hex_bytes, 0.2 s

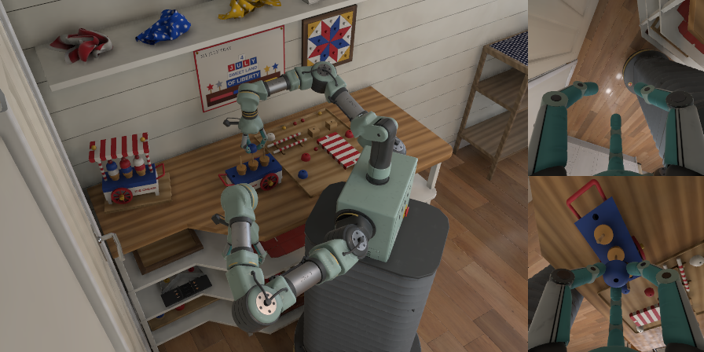R -100 1188 1444, -1 100 0, 52 1 85, 34, tips 0 -25 146, 22 13 146, -21 12 146. L -103 1117 858, 0 100 0, 1 0 100, 60, tips 0 38 147, 33 -18 146, -33 -19 147. Base. Camera 1395, -3 68 73, 100 4 0

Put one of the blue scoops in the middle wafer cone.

7FB807892800800800DD5800800800800800800800800800800800800800800800944800800800800800800800800800800800800
